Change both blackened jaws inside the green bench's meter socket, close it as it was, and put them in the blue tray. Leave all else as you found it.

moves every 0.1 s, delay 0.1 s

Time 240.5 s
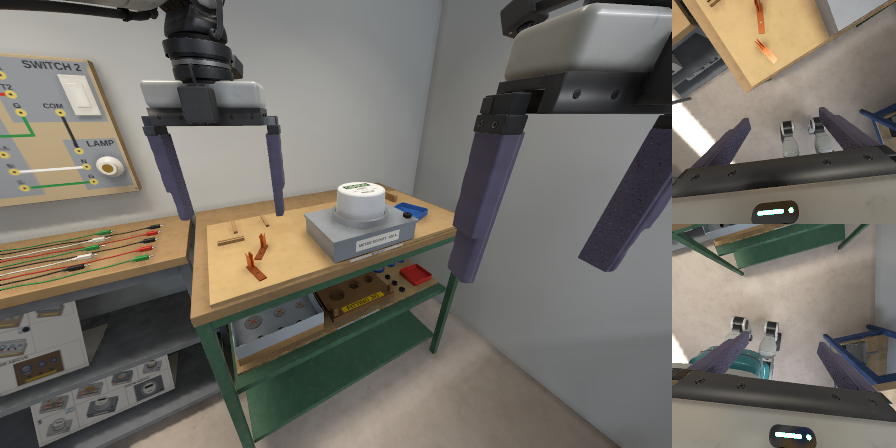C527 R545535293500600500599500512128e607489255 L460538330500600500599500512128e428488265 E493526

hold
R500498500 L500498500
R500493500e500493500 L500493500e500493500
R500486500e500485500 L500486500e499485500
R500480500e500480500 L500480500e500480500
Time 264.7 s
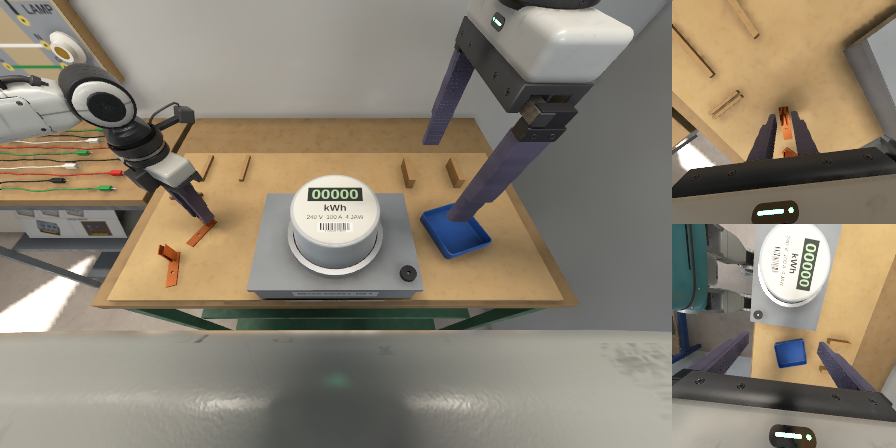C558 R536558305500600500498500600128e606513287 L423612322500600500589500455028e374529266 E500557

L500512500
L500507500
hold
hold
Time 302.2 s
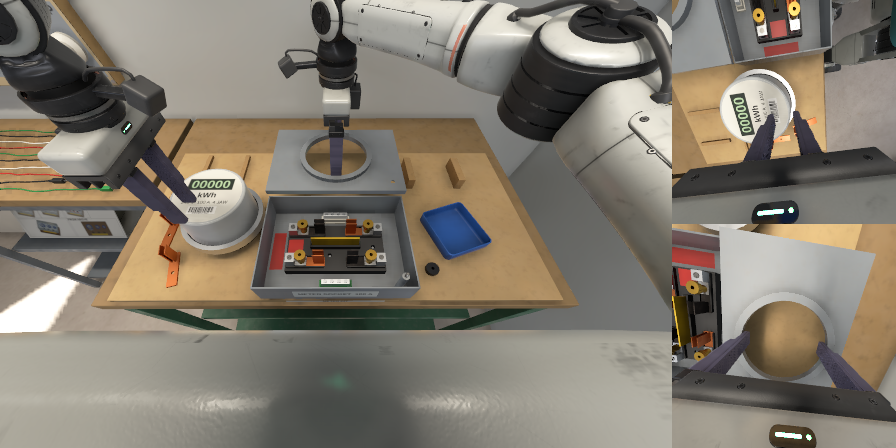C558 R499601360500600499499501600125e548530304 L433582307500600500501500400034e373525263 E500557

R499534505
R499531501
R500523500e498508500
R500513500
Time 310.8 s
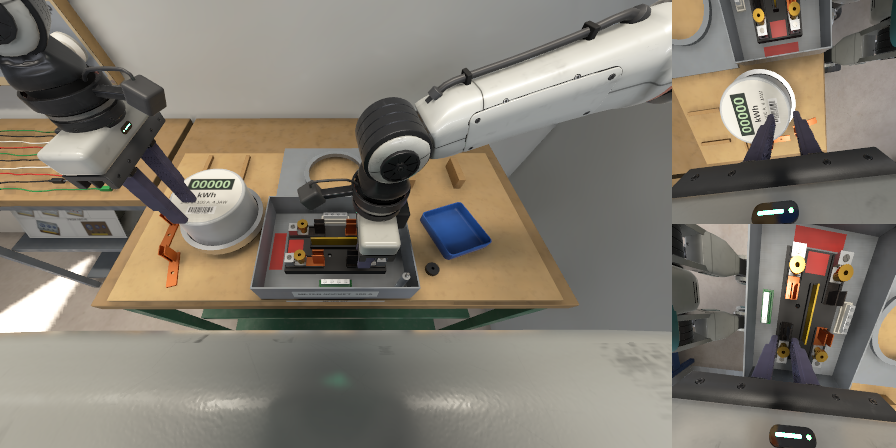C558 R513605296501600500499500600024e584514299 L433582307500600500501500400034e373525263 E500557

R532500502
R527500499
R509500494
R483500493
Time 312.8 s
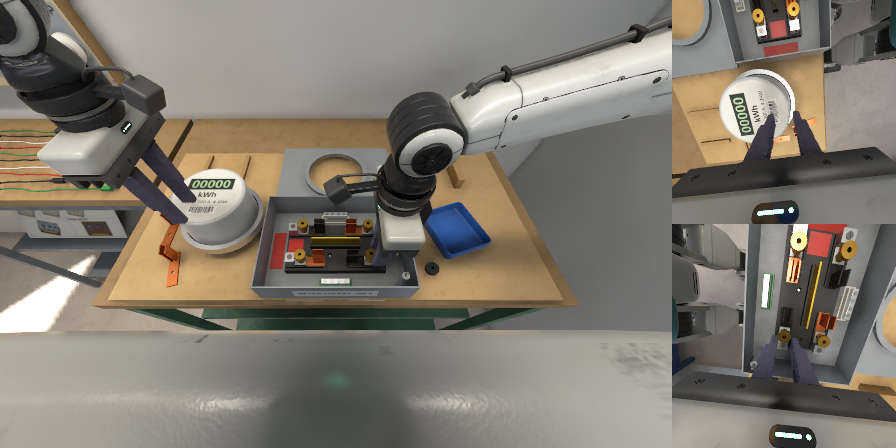C558 R521604295500600500499500600024e593515295 L433582307500600500501500400034e372525263 E500557

R483500501
R486500502
R495500501
hold
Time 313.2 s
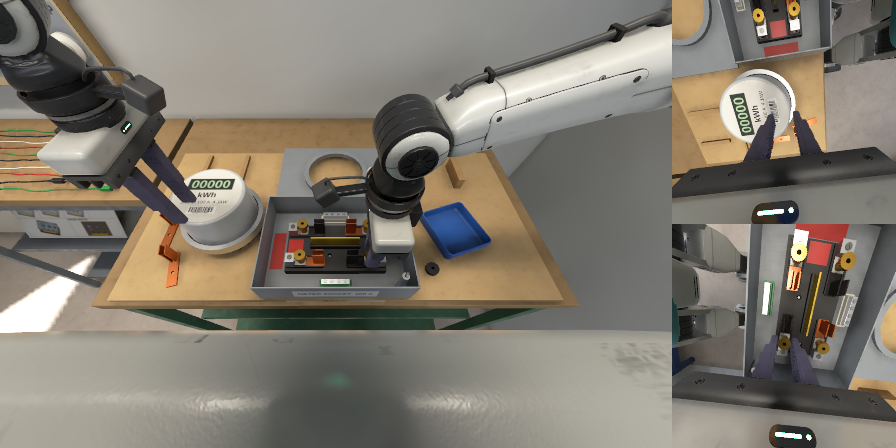C558 R517604295500600500499500600024e589515297 L433582307500600500501500400034e373525263 E500557

hold
R491500497
R483500495e483497506
R486500501e487496504
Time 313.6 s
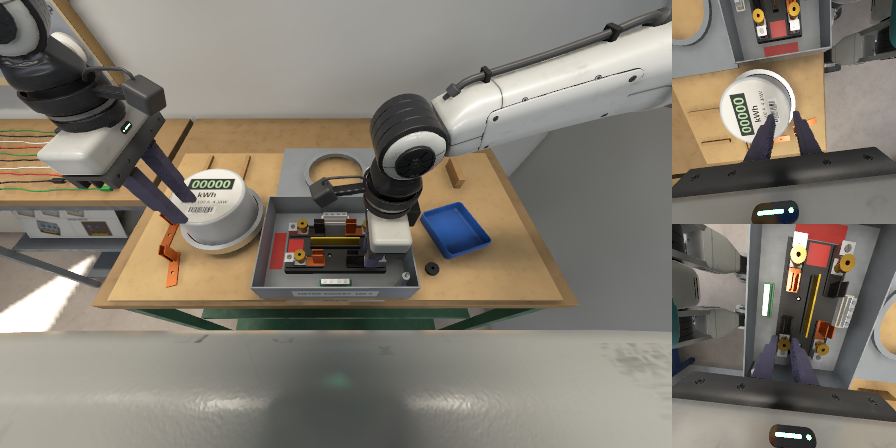C558 R515604295500600500499500600025e585514298 L433582307500600500501500400034e373525263 E500557

R497500506e499501501
R518499508e520500493
R532500502
R526500498
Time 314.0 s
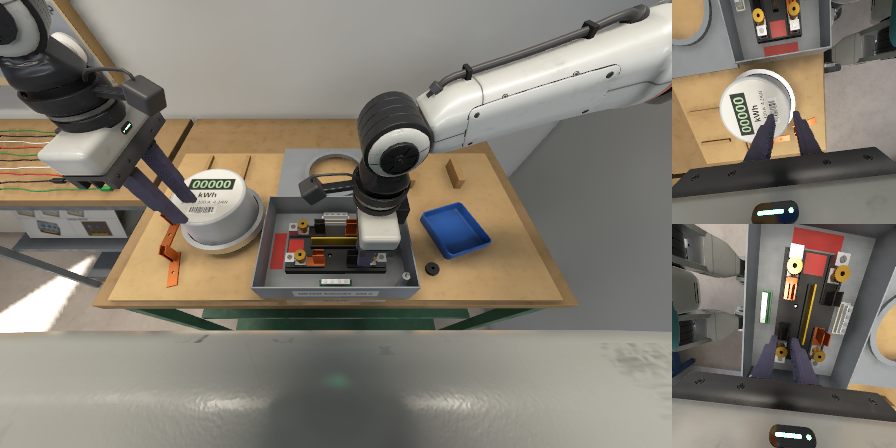C558 R517604296500600499499501600025e591515296 L433582307500600500501500400034e373525263 E500557

R508500493
R483499493
R467499498
R473500501
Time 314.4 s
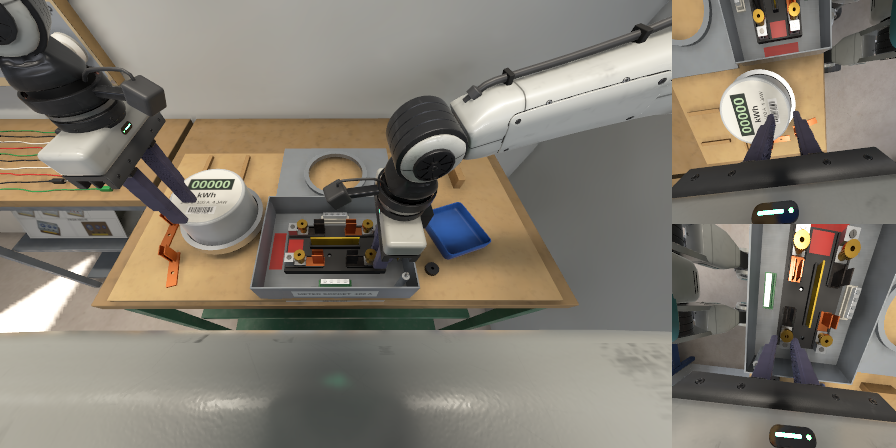C558 R517604295500600501499499600025e586514298 L433582307500600500501500400034e372525263 E500557

R491500506
R508499505
R516498498500504501508
R514490498500524500500e514489491
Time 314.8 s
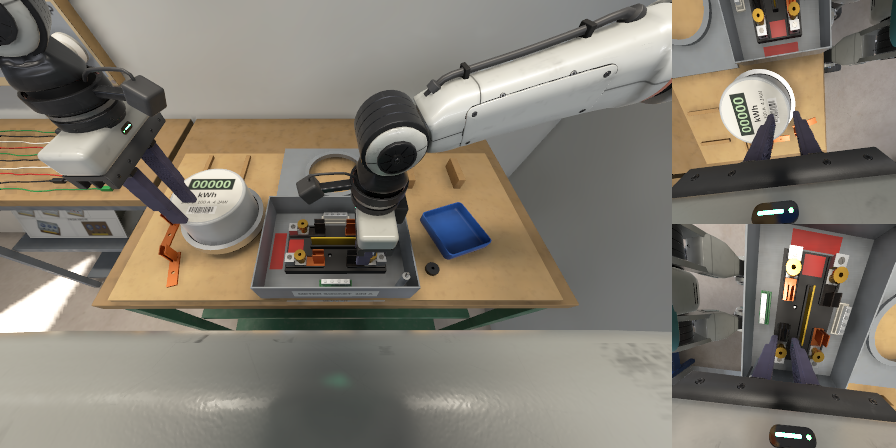C558 R515604296500600500499500600024e588515297 L433582307500600500501500400034e373525263 E500557

R506482499500546500500e505482492
R500486499500556500500e500484495
R500495500500558500500e497489497
R500500500499559500500e496491498
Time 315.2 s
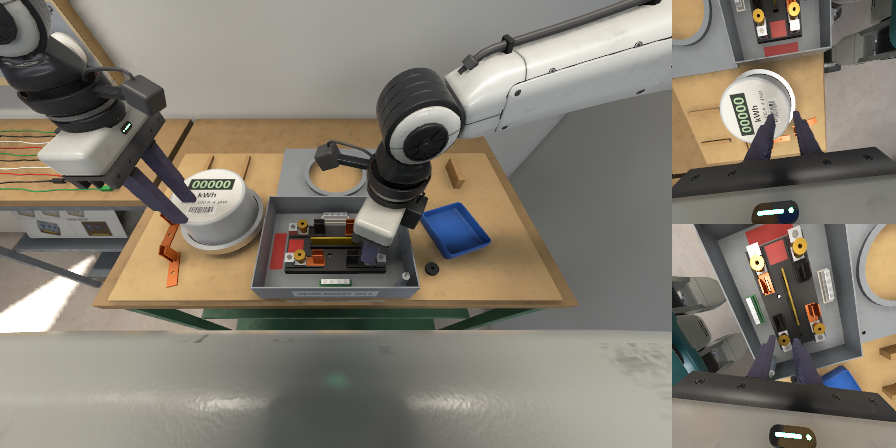C558 R517599295500600500570500571032e589508295 L433583307500600500501500400034e373525263 E500557

R500500500499559500500
R500500500500558500500
R500500500500558500500e496490497
R500500500500558500500
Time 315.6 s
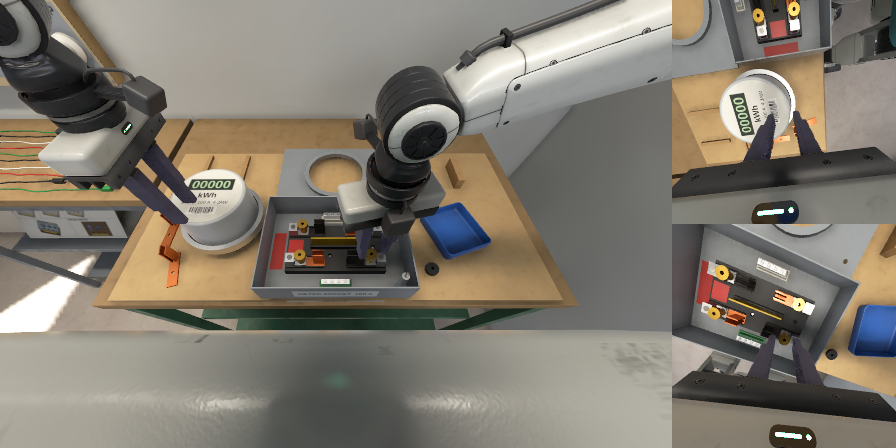C558 R517599295500600500600500503032e587505294 L433583307500600500501500400034e373525263 E500557

R500501500500559501500e495488496
R500508500500559501500
R500516500500555500500e490495501
R500514500500540500500e491496501
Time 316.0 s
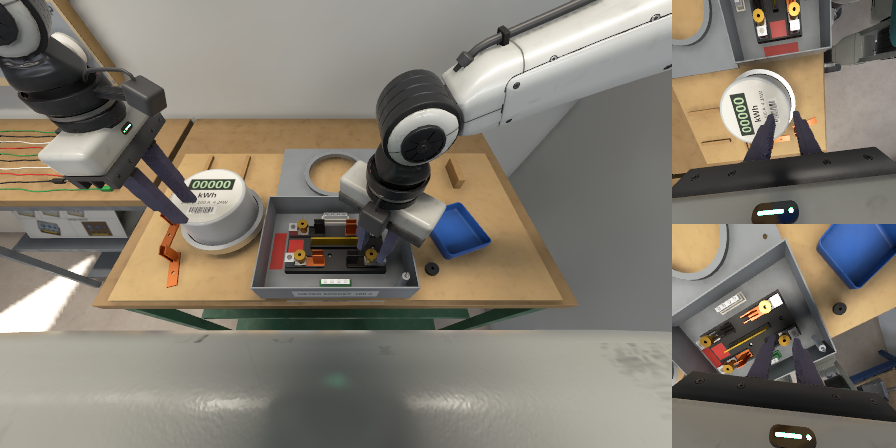C558 R517601295500600500566500425032e584501293 L433582307500600500501500400034e373525263 E500557

R500507500500523500468
R500502500500510501500
R500501500500503500500
R500500500
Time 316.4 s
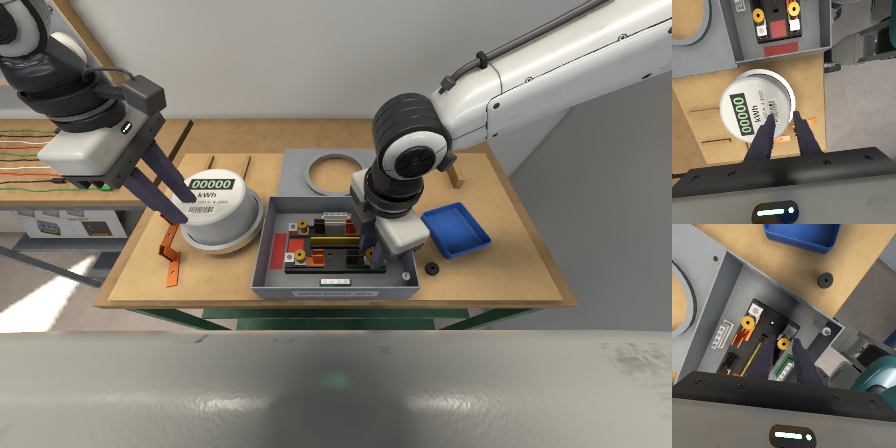C558 R517604295500600500540500408032e583500293 L433582307500600500501500400034e373525263 E500557

R500500500500500500500
hold
R500500500500496500500
R500500500500475500500
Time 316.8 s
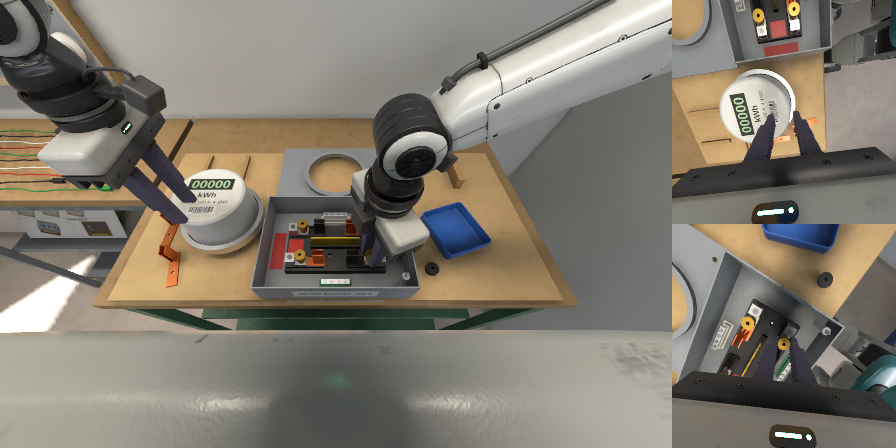C558 R517604295500600500540500408022e583500294 L433582307500600500501500400034e373525263 E500557

R500500500500453500500
R500500500500442500500e505510503
R500500500500440500500
R500500500500440500500
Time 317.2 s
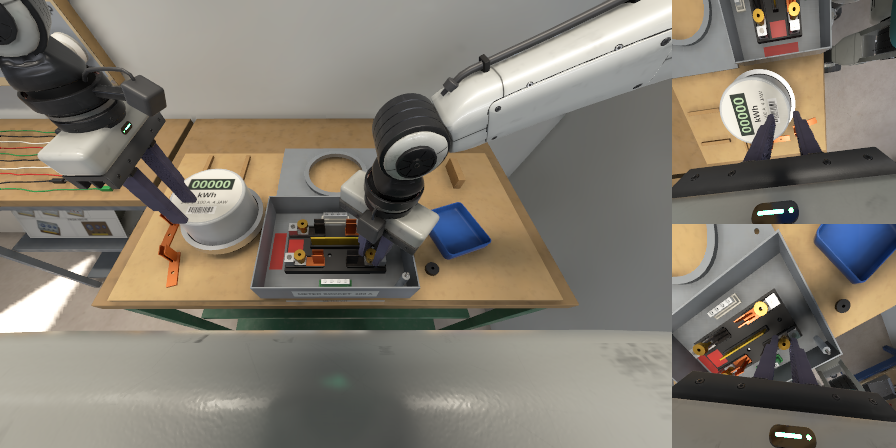C558 R517604295500600500594500466022e586505295 L433582307500600500501500400034e373525263 E500557

R499500500500441500500e503508502
R499500500500441500500
R499500500500440500500
R499500500500440500500e503507502
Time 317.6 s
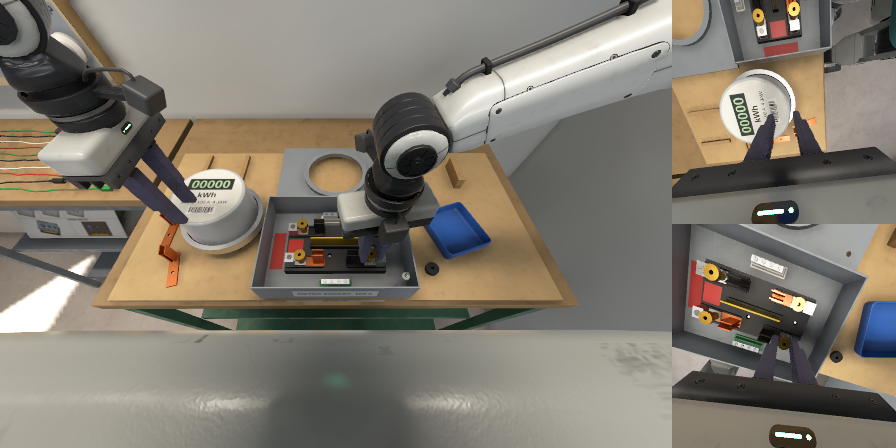C558 R517604295500600500591500541022e587509296 L433582307500600500501500400034e373525263 E500557

R499500500501440500500
R499500500501440500500
R499500500500440500500e502505501
R499500500500440500500
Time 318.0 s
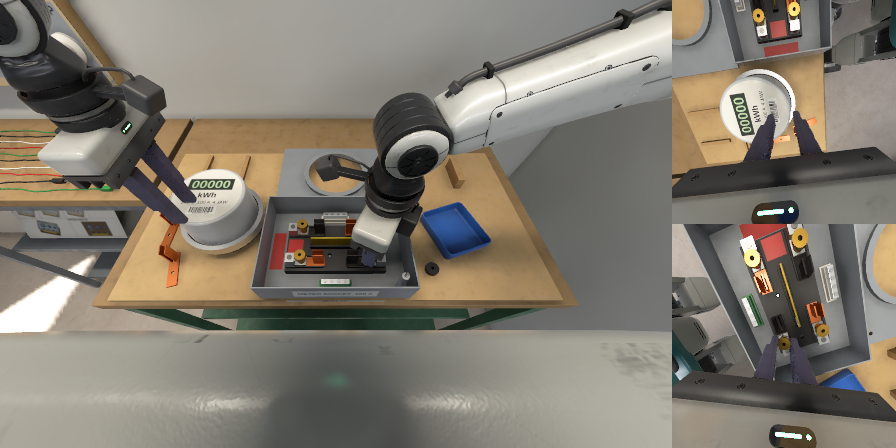C558 R517604295500600500524500597022e588512296 L433582307500600500501500400034e373525263 E500557

R499500500501440500500
R499500500500440500500e501507502
R499500500500440500500
R499500500501440500500e501504501
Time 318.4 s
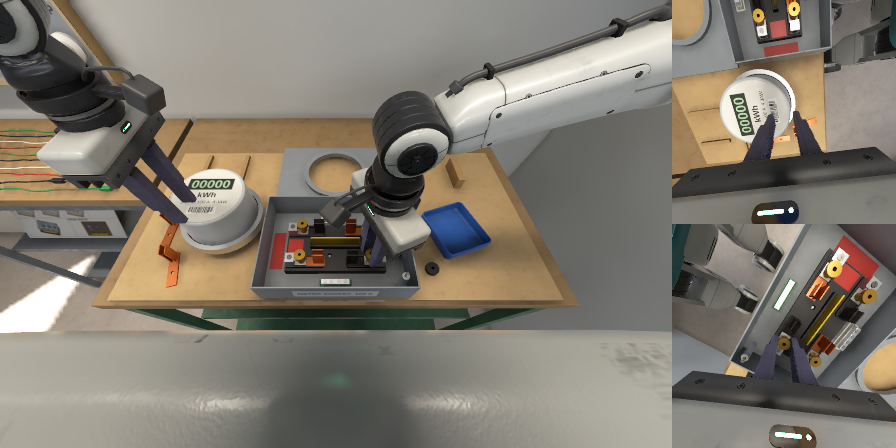C558 R517604295500600500431501572022e589515297 L433582307500600500501500400034e373525263 E500557

R499500500500440500500
R499500500500440500500e502505501
R499500500500441501500
R499500500500441500500e502505501
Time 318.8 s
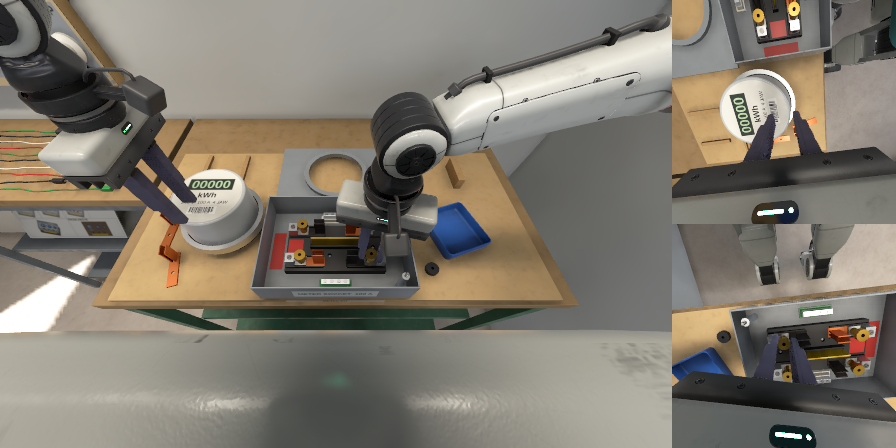C558 R517604295500600500400500491022e590517298 L433583307500600500501500400034e373525263 E500557

R500500500500440500500
R500500500500440500500e502503500
R500500500500443500500
R500498500500459500500
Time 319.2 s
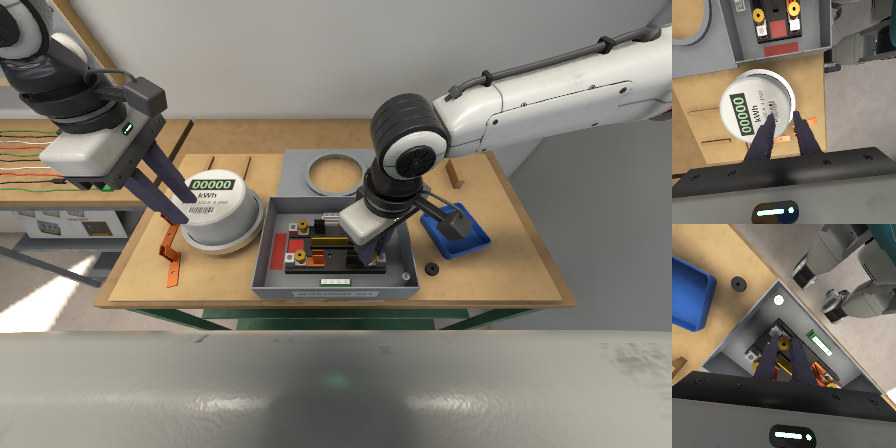C558 R517604295500600500444500417022e590519298 L433583307500600500501500400034e373525263 E500557

R500496500500477500500
R500496500500490500500
hold
R500500500500499500500
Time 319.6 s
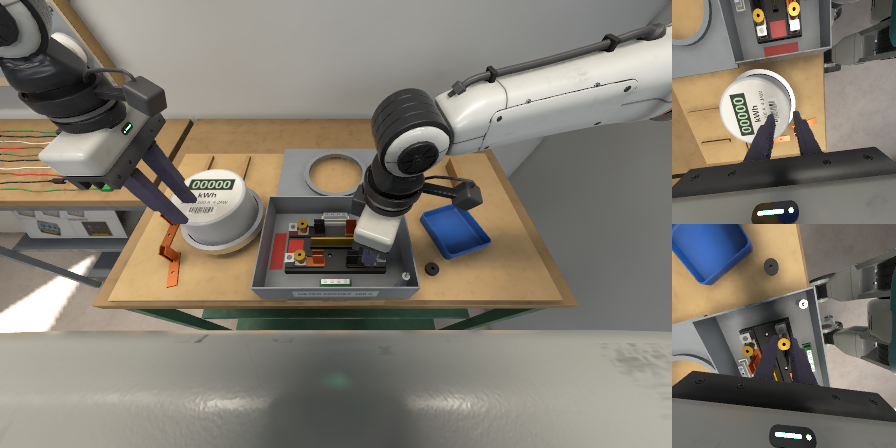C558 R517603295500600500463500407022e590519298 L433583307500600500501500400034e373525263 E500557

hold
hold
R500496499
R500491499
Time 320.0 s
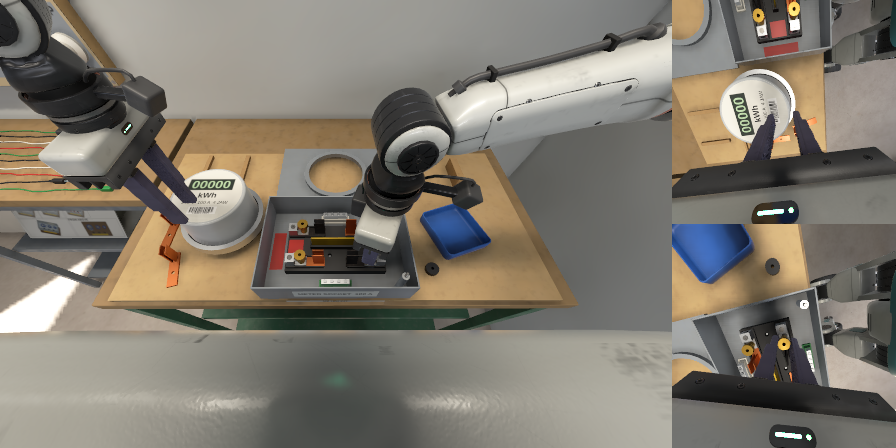C558 R517603295500600500463500407022e590519298 L433583307500600500501500400034e373525263 E500557

R500484500e502490497
R502479501500501500500e503487495 L502500500
R508479502500504500500e509488492 L509501499
R516482504499509500500e517491489 L519502497
